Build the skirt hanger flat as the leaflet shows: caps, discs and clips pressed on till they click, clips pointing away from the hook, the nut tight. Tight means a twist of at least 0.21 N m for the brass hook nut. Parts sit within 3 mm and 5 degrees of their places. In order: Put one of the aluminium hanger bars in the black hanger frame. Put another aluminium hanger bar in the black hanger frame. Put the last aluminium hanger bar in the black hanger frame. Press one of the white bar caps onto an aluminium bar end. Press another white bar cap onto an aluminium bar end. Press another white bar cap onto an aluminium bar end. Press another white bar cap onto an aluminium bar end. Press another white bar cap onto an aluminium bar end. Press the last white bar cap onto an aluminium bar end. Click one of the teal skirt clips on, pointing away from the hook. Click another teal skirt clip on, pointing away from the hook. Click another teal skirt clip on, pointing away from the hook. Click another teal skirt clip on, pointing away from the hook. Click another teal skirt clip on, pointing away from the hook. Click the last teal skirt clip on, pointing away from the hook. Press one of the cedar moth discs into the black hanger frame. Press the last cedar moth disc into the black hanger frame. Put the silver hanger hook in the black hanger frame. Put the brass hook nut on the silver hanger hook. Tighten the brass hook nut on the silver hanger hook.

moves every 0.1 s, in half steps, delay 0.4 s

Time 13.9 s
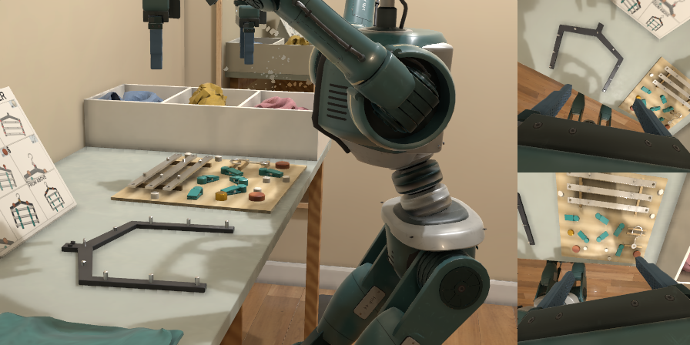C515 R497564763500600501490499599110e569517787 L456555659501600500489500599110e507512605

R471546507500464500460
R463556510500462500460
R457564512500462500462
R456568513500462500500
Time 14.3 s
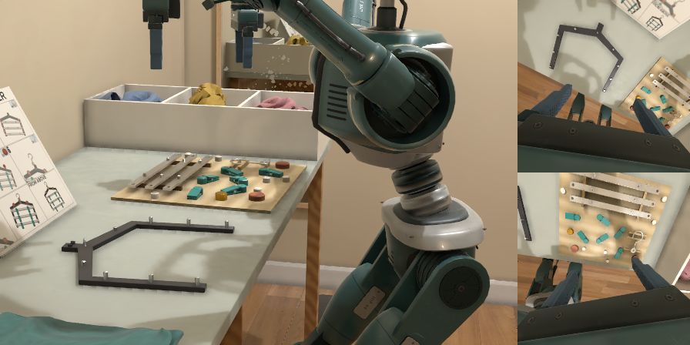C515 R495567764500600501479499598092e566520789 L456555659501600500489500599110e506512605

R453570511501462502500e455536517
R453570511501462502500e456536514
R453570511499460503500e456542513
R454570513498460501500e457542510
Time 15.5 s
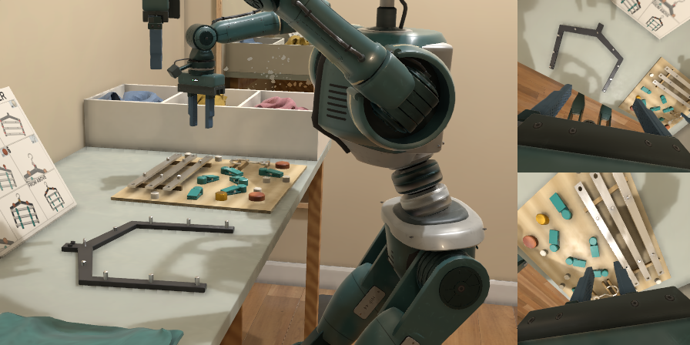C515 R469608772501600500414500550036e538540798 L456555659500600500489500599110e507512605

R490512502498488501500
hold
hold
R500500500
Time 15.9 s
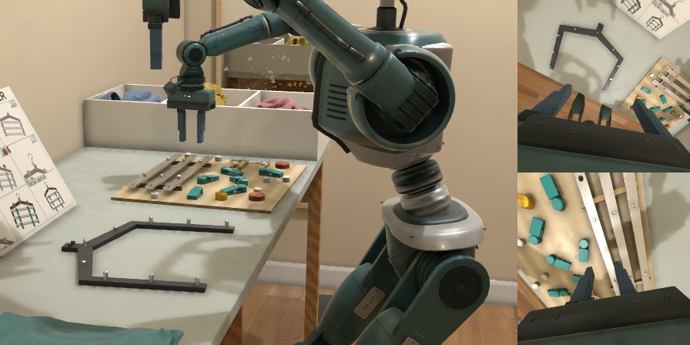C515 R463617773500600501404500529036e532539796 L456555659500600500489500599110e507512605

hold
hold
hold
R501500502
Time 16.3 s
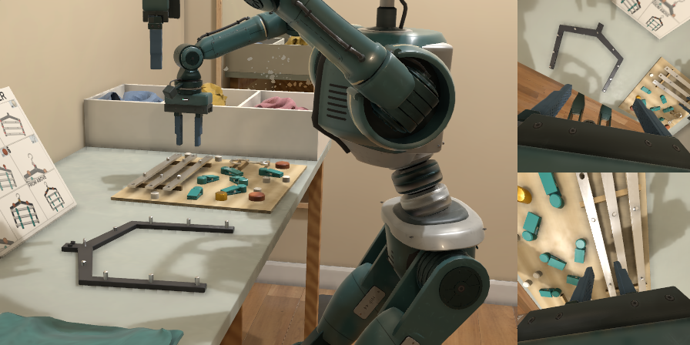C515 R462619774500600500403500524036e530540795 L456555659501600500489500599110e506512605

R503498507
R504496511503502501500
R506496515503504501500e512498504
R509494518503506501500e517498504
R511494524500506500500e519502506
R512496525500508500500e522508509
R514496527500508500500e522508509
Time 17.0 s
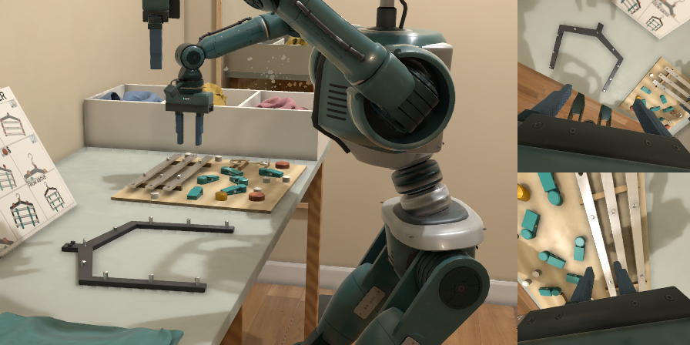C515 R463618775499600501403499525036e532540796 L456555659501600500489500599110e506512605

R516498526500508500500e525512510
R516498524500508500500e525516510
R517502521500508500500
R516504520498508501500e522520509
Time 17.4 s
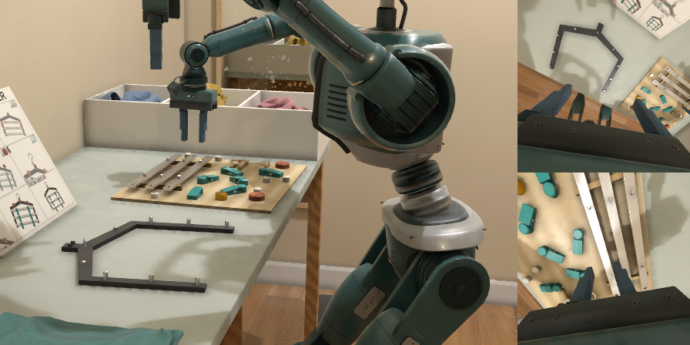C515 R465617780499600501404499529036e535541797 L456555659501600500489500599110e506512605

R516506515498506501500e522524509
R515508511496506500500e522526509
R512510504e515528507
R508512499496502500500e511532507
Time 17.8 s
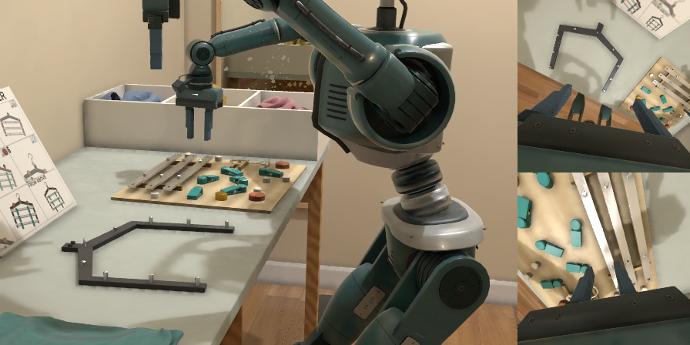C515 R469617786499600501406498535036e540544799 L456555659501600500489500599110e506512605

R506512493495502498500e504534505
R501512491e504534505
R499512485497498499500e497534503
R495510481497496499500e491532504
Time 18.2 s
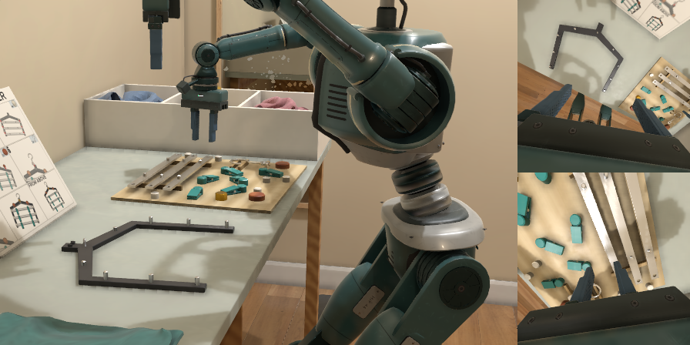C515 R472619788499600498408499539036e545549801 L456555659501600500489500599110e506512605

R492508478497494499500e485528501
R487506477497494499500e485526499
R487504477500492500500e482522498
R484500476500492500500e482520498
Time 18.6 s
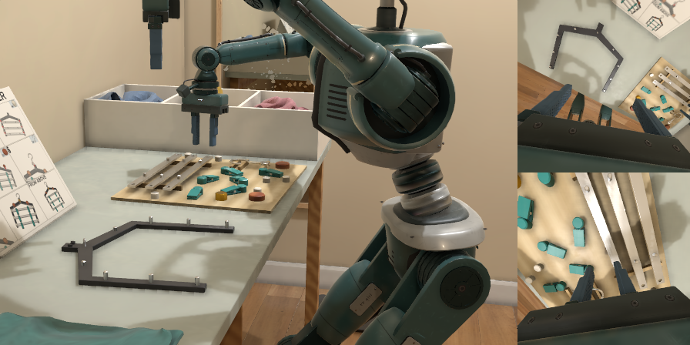C515 R472621786499600495408501539036e545556802 L456555659501600500489500599110e506512605

R484496476502492499500e479514495 Le499498498
R483494479502492499500e478512498
R481492479503492501500e477506496
R484492480504492500500e479502495 Le499498498
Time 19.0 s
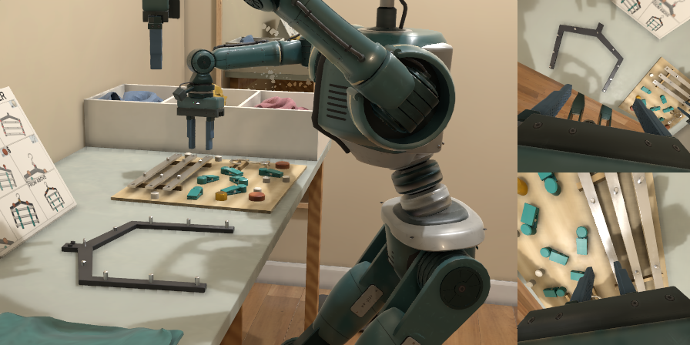C515 R470623781500600494406502535036e542561801 L456555659501600500489500599110e506512605

R485492484504492500500e480502497
R486490486505492502500e482500498
R488490490505494502500e484500497
R490490491504496500500e487496499
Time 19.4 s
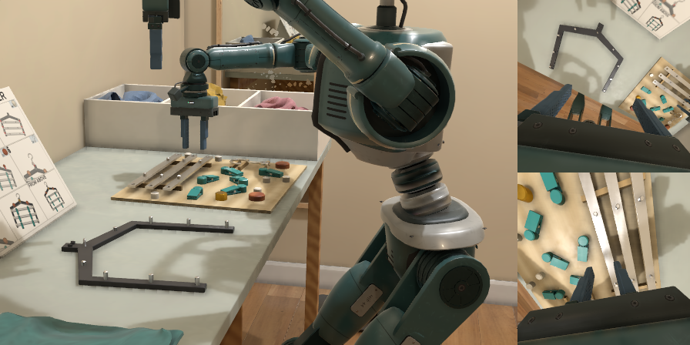C515 R467622777501600495405502530036e538564800 L456555659501600500489500599110e506511604

R493492492503496501500
R493492494503498501500
R497496497502498499500
R497498499
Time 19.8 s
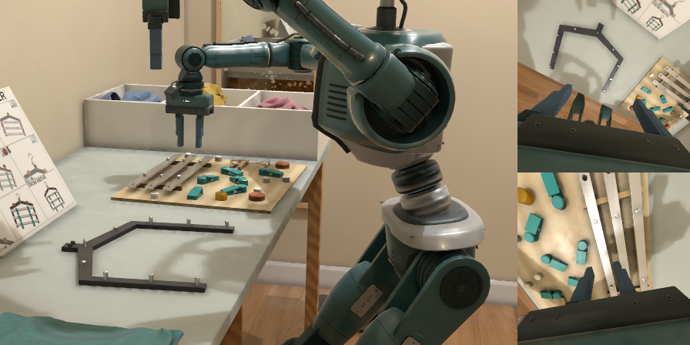C515 R464620774500600498403501525036e534564799 L456555659501600500489500599110e506512604

hold
hold
R504528509500502500500
R508560516
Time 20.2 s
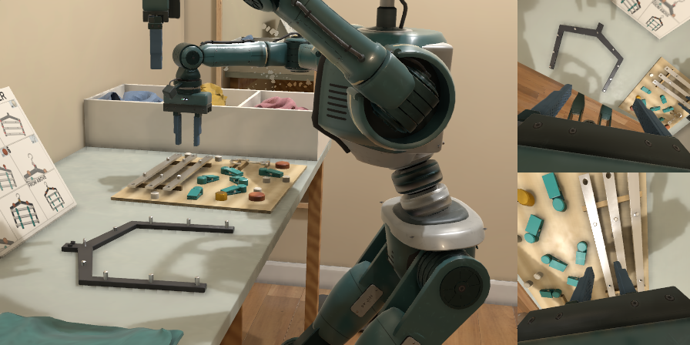C515 R463619773500600500403500524036e532564799 L456555659501600500489500599110e506512604

R508582514502502499500
R502580506
R499562498500500500500
R499538498
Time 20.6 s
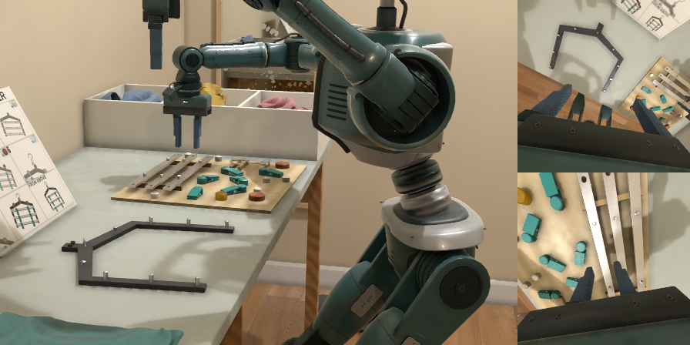C515 R463622774500600500403500524036e532564799 L456555659501600500489500599110e506512604

R500518500
R500506500
hold
R500500500500500500474
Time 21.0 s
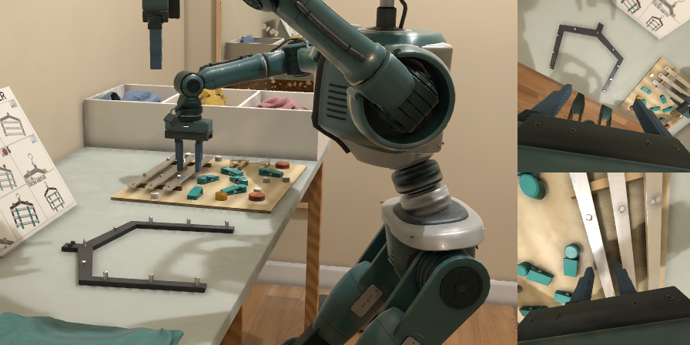C515 R464636775501600501403500524036e532566799 L456555659501600500489500599110e506512604

hold
hold
hold
hold
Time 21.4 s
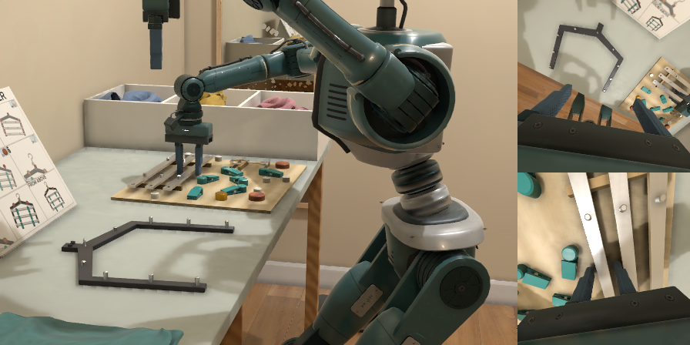C515 R464638775501600501403500524036e532567799 L456555659501600500489500599110e506512604

hold
R500498500
R500488500 L503500492
R500474500 L507500480
R500450496 L516500462
R500432487 L524502444
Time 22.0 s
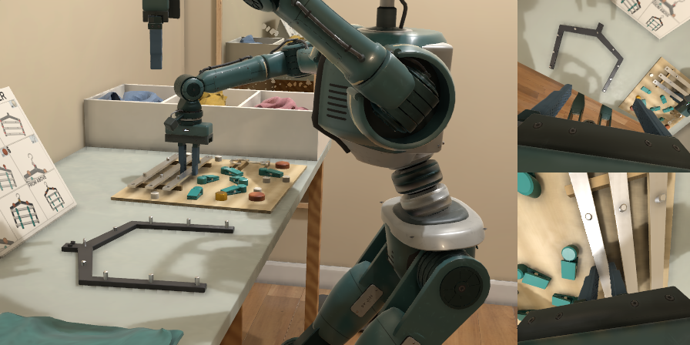C515 R464638775501600501403500524019e532567799 L456555659501600500489500599110e506512604

R496432467 L530502422e530490420
R493444447 L536502407e541492410
R491468420502498499500e458500486 L541504399e546500406
R489484402e445504478 L542506396e549508404
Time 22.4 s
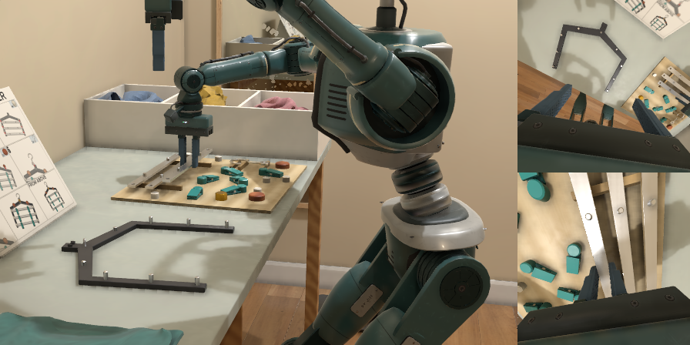C515 R464631775500600501403500524019e532566799 L458555653501600500489500599110e507511600

R486494390500498500500e434508472 L541504395e553512409
R485498388498496501500 L541504395e555518413
R485500388 L542506396e557524419
R485500388500496500500 L542506396e559528424
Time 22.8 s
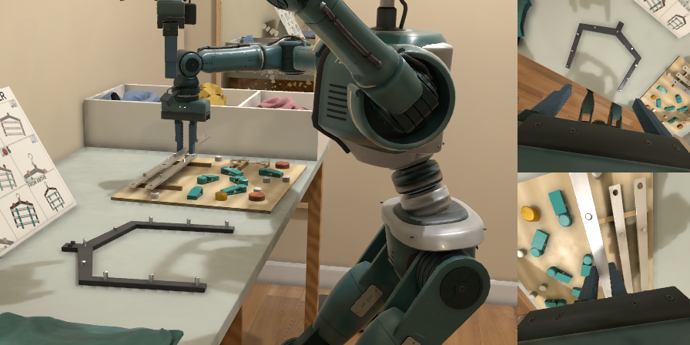C515 R462622762501600501403500524019e528565797 L466556634500600500489500599110e515510582

R485498388 L544504396e563534429
R487498387500496500500 L542504396e563538434
R487498387 L542504396e561542441
R485500388498496501500 L540504402e557544448
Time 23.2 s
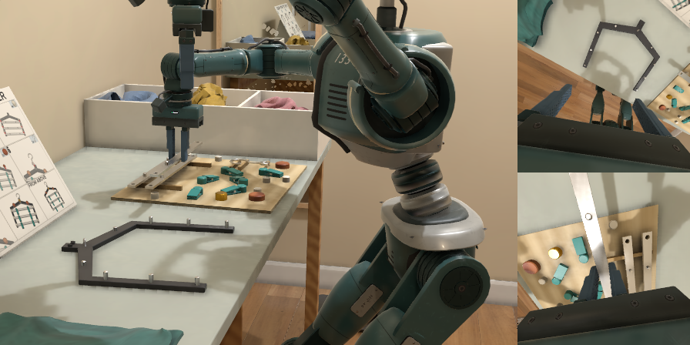C515 R459622738501600501402500522019e514567790 L475557613500600500489500599110e527514563

R485500386498496501500 L534504414e549540460
R485498388498496501500 L526502433
R485498388500496500500 L519502454
R485498388500496500500 L513500472
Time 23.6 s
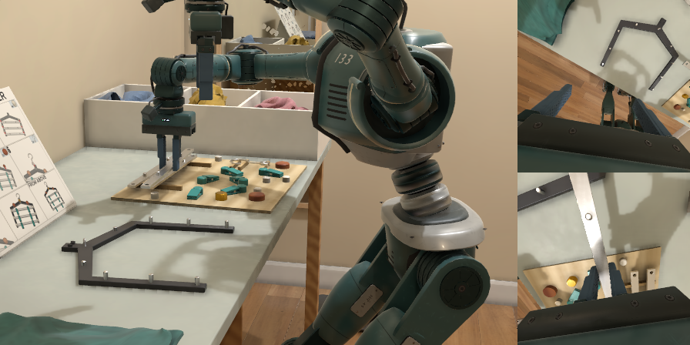C515 R455622715501600501402501520019e498569777 L484558591500600500490500599110e540522549

R485498386499496503500
R485498386499496503500
R487500387e474494392 L500500500
R487500387500498500500e482488391
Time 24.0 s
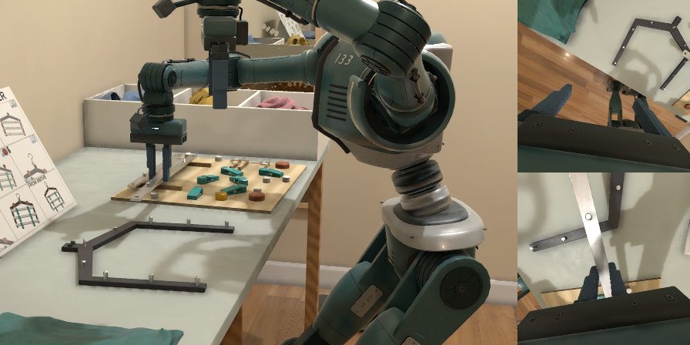C515 R452622691502600501401501517019e486571759 L489558579501600500490500599110e548529542

R485498386498496501500
R485498388
R488498400
R489498414
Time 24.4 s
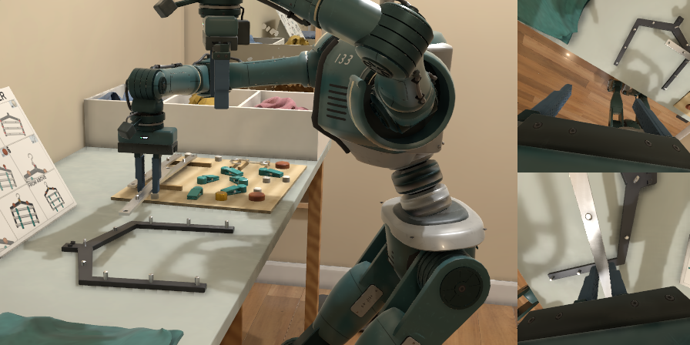C515 R449622668501600501401501515019e479571737 L489558578501600500489500599110e549530542

R490498440
R493498464
R496498484
hold
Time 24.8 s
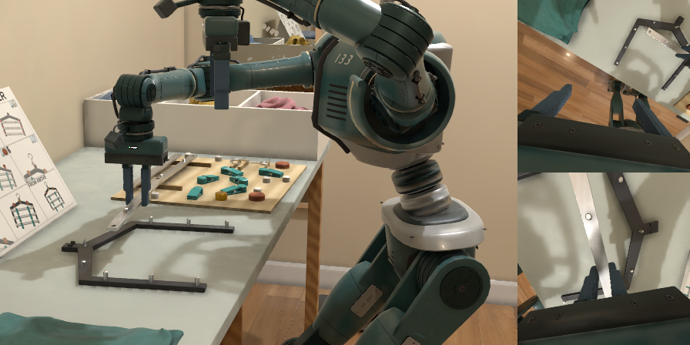C515 R446622646501600501401501513019e478569714 L489558578501600500489500599110e549530542

hold
hold
hold
R496536500
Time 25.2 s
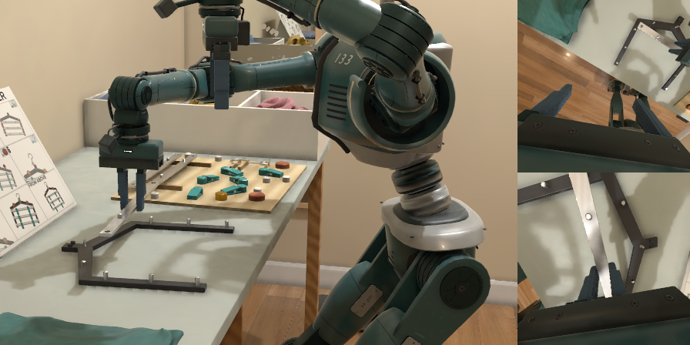C515 R445622639501600500401501513019e481568703 L489558578501600500489500599110e549530542

R493568498
R496576500
R497558499500498500500
R499540498
R500528500
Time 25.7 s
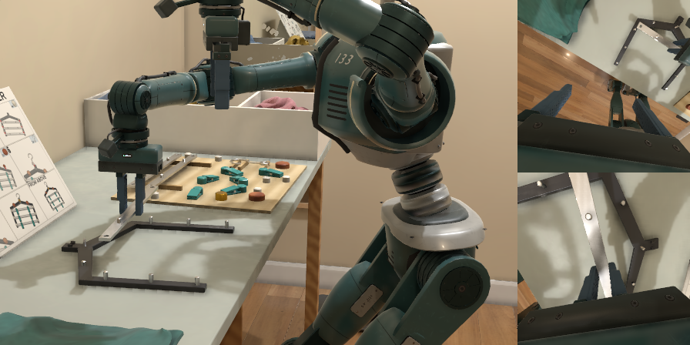C515 R444626639501600500401501513019e481569703 L489558578501600500489500599110e549530542

R500520500
R500518500
R500518500e501502497
R500514500
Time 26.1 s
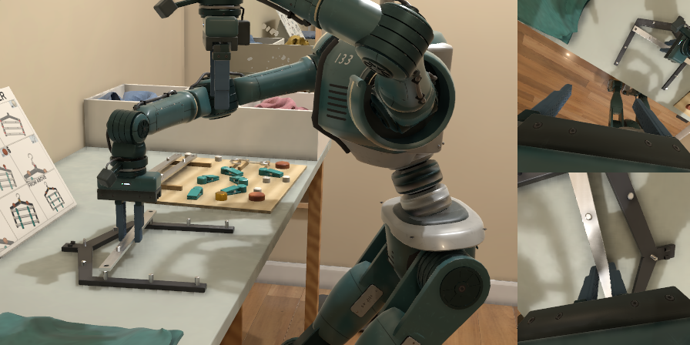C515 R444638639501600500401501513019e482576701 L489558578501600500489500599110e549530542

hold
hold
hold
hold
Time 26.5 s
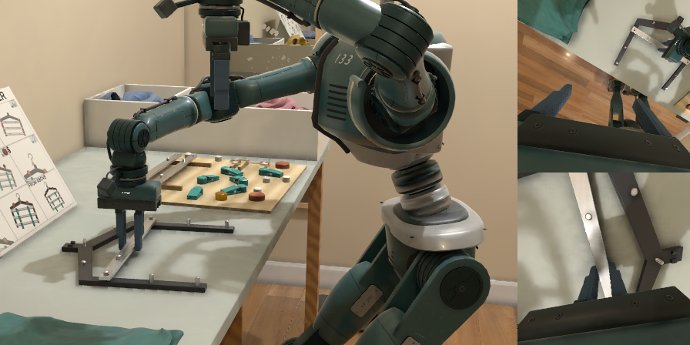C515 R444642639501600500401501513019e483578701 L489558578501600500489500599110e549530542

hold
R500502500500500500511
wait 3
R500492500
R500482500
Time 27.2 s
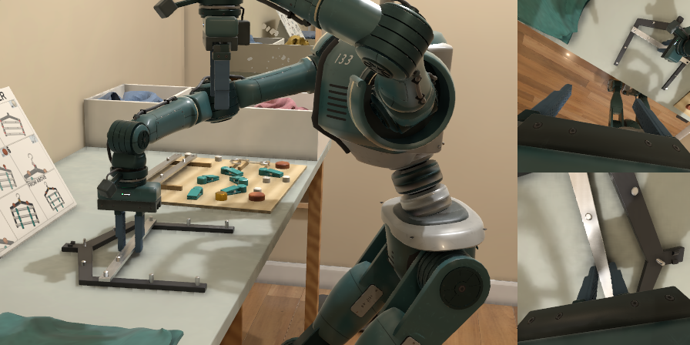C515 R444642639501600500401501513026e483578701 L489558578501600500489500599110e549530542

R501462502
R502442506
R503434518500502500506
R501444538
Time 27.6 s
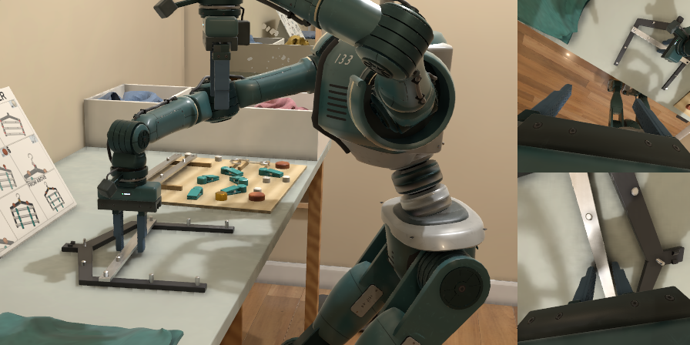C515 R444641639501600500401501513030e483578701 L489558578501600500489500599110e549530542

R501464566
R503484588e485494596
R506498607e490500609
R507502615499502498500e499502616
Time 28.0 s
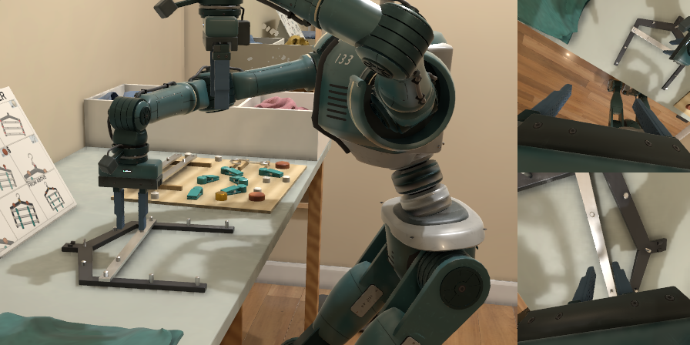C515 R444630641501600500401501513035e481573704 L489558578501600500489500599110e549530542

R508502617
R506502617502504499500
R506502617502504499500
R506502617
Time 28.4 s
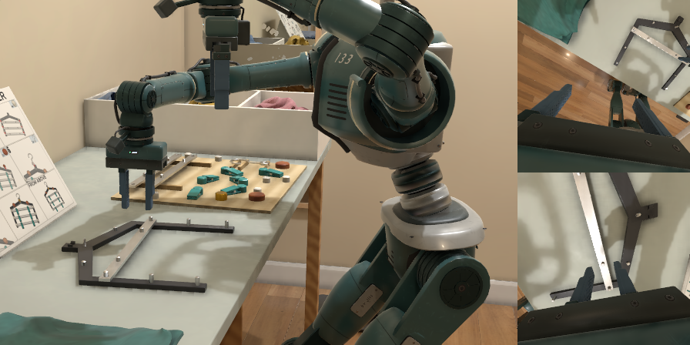C515 R445626660500600500401500513036e478572723 L489558578501600500489500599110e549530542

R506500617499504498500
R505500616e541490591
R507502615502504499500
R505502616
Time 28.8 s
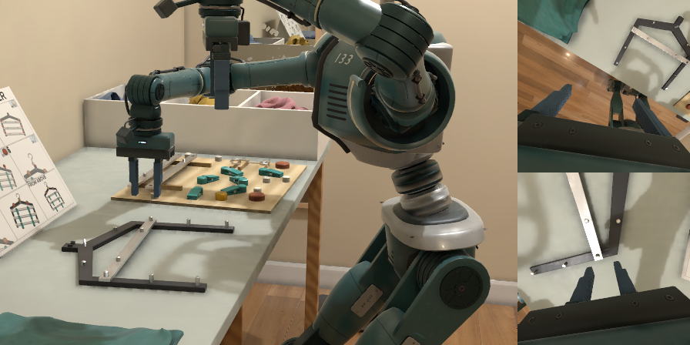C515 R447626684500600500401500516036e481573746 L489558578501600500489500599110e549530542

R505502616500504500500
R505500616499504498500
R508500617
R505500616502504499500
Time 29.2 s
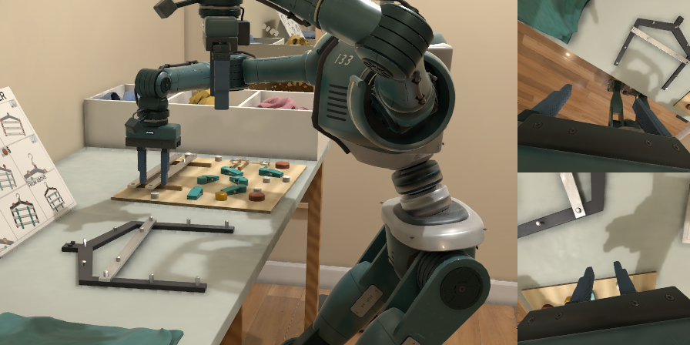C515 R448626705501600500402501518036e490571766 L489558578501600500489500599110e549530542

R505502616
R505502616500504500500
R505500616e558482540
R505500616
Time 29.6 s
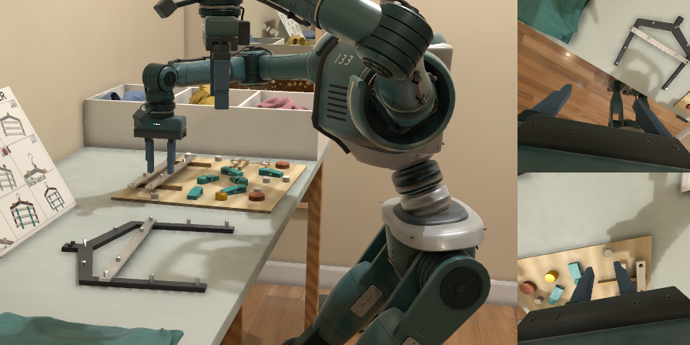C515 R450626733501600500402501520036e502570781 L489558578501600500489500599110e549530542

R505500609500502500500
R505502599
R504502578
R502500551502502499500
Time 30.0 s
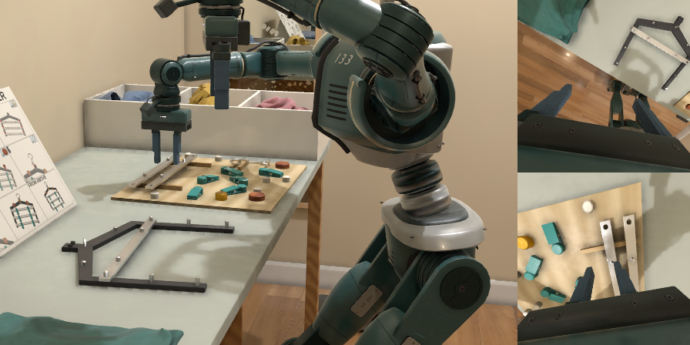C515 R452626757501600500403501523036e515568791 L489558578501600500489500599110e549530542

R501500525
R500500511
hold
hold
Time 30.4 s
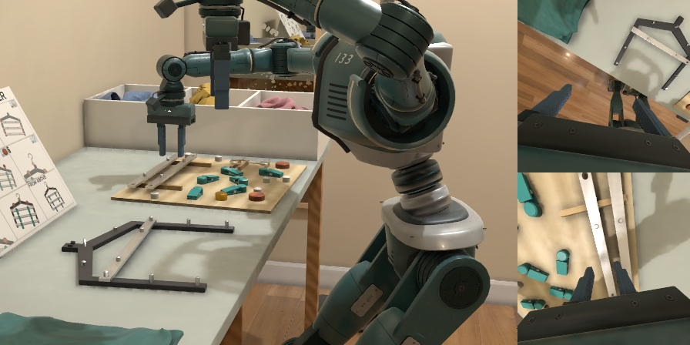C515 R453627776501600500403501524036e523566795 L489558578501600500489500599110e549530542

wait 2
R502514499
R503530501
R503544501
R500548500
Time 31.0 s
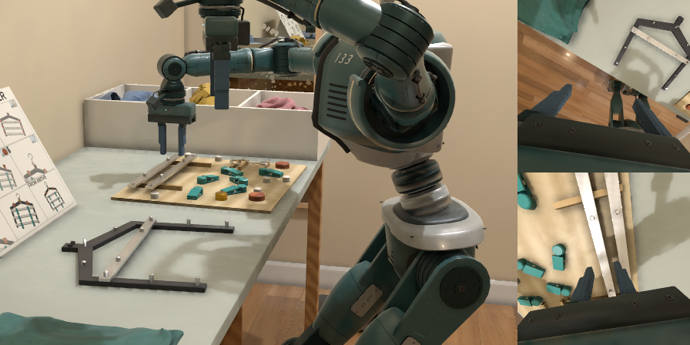C515 R453627778501600501403501524036e524566796 L489558578501600500489500599110e549530542

R499542498
R500532500
R500516500498502501500
R500506500
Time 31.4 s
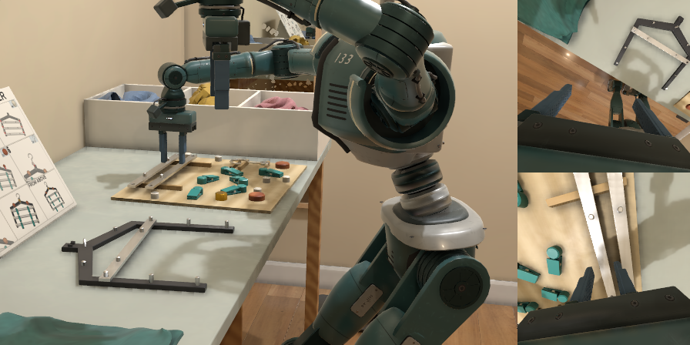C515 R454633778501600501403501524036e524567796 L489558578501600500489500599110e549530542

hold
R500500500500500500474
hold
hold
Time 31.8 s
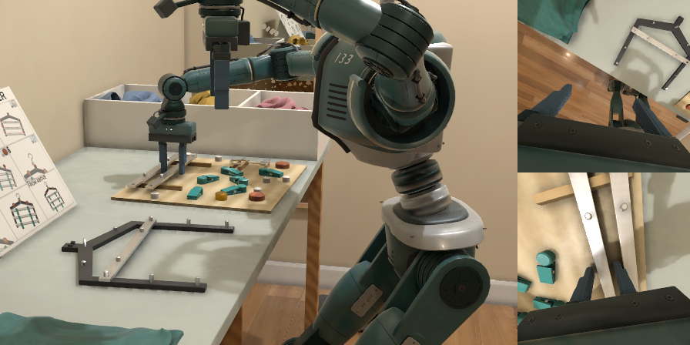C515 R454639778501600500403501525036e523569795 L489558578501600500489500599110e549530542

hold
hold
hold
R500498500
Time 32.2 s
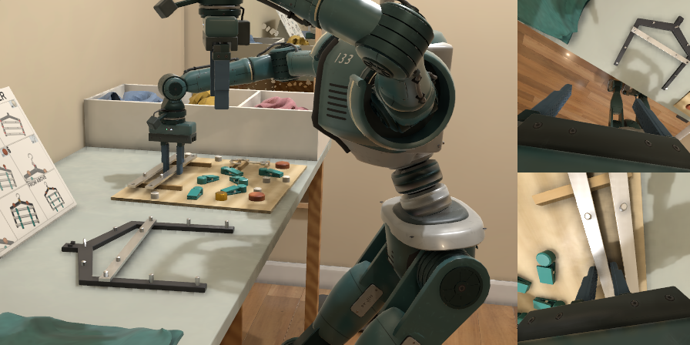C515 R454639778501600500403501525020e524569795 L489558578501600500489500599110e549530542

R500488500
R500472500
R500448496
R502430489502500499500
R504430466
R506446442500498500500
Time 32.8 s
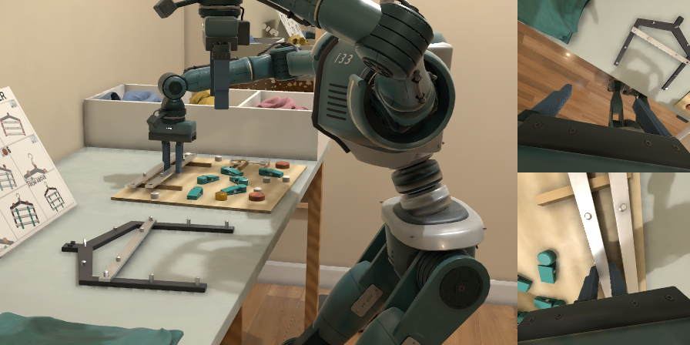C515 R454637778501600500403501525019e524569795 L489558578501600500489500599110e549530542

R508468414500498500500e478490491
R510486396500498500500e469496486
R510496385500498500500
R510500385
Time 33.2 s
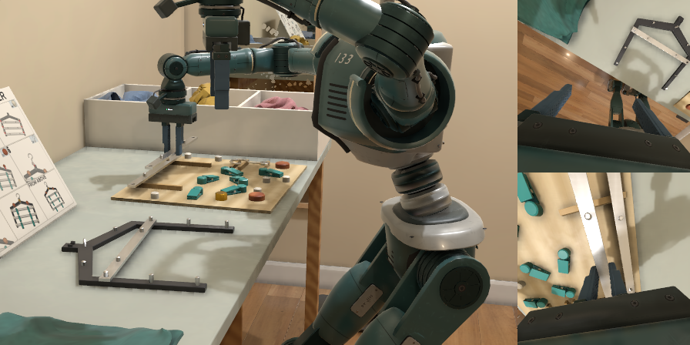C515 R454624773501600501403501525019e524566796 L489558578501600500489500599110e549530542

R509500383499496498500
R511500382
R511498382500496500500
R510498385498496501500
